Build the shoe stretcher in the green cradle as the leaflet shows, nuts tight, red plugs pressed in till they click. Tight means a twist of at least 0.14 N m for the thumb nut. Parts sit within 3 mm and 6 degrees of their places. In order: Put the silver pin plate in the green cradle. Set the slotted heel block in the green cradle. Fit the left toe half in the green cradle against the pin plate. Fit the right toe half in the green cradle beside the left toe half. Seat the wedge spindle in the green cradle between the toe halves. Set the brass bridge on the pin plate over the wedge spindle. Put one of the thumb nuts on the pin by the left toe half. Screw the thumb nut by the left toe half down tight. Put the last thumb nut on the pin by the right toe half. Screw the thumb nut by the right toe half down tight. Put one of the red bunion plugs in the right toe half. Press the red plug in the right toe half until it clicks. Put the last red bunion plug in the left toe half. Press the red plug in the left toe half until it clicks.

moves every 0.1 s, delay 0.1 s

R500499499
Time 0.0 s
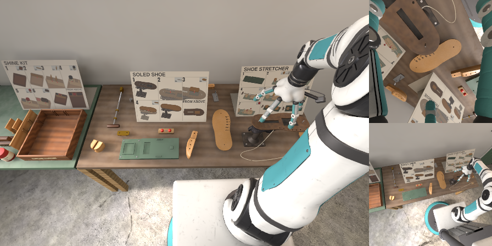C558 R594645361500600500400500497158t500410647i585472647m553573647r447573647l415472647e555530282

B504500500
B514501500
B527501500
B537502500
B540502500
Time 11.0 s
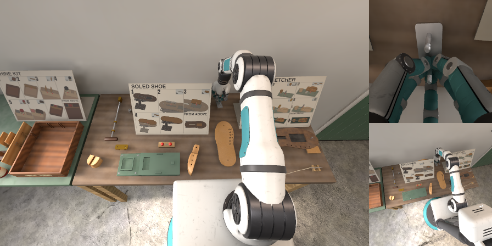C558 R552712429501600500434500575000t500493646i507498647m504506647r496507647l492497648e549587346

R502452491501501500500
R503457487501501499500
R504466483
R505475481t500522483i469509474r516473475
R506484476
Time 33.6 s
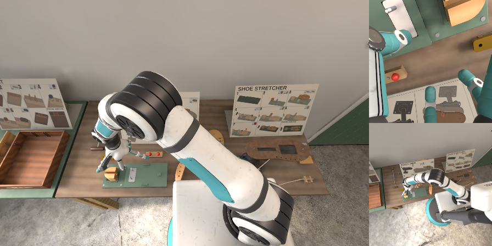C558 R426704329499600499471501596084t500450647i613463629m530541647r470541646l390465632e483563297

hold
hold
hold
R501499499
hold
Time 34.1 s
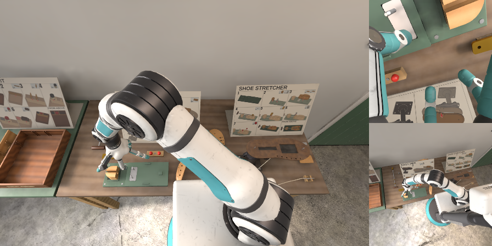C558 R427704330499600499471501596084t500450647i613463629m530541647r470541646l390465632e484563298

hold
R502498500
R504492506
R508485514500501500500
R512477524501503501500
R516471531502504501500
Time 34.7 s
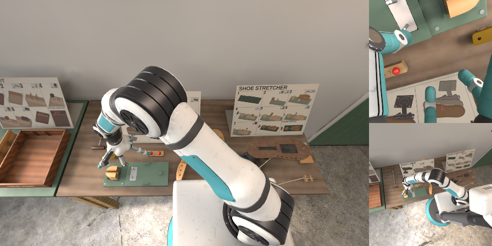C557 R429700335499600499472501596084t500450647i613463629m530541647r470541646l390465632e487561299

R519465536502505500500
R520463538502506500500
R520463539502507500500
R520463539502506500500
R520462539502506500500
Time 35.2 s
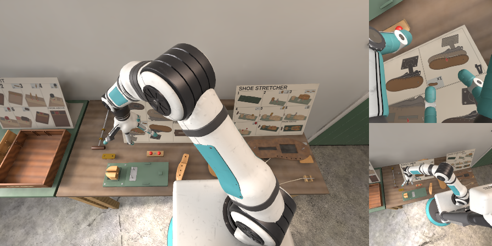C558 R439682355498600502483497598084t500450647i613463629m530541647r470541646l390465632e498553303

R520462539502506500500
R520462539502506500500
R520462539502506500500
R520463539503506500500
R520463539503506500500
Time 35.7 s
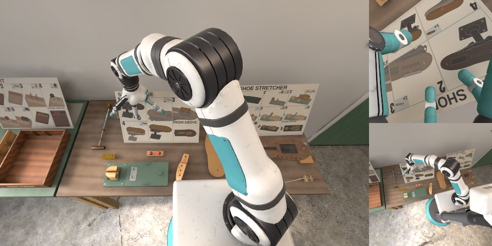C558 R449662376498600506494494600084t500450647i613463629m530541647r470541646l390465632e508548306

R520462538502506500500
R520462538502506500500
R520463539502506500500
R520463539503506500500
R520463539503506500500
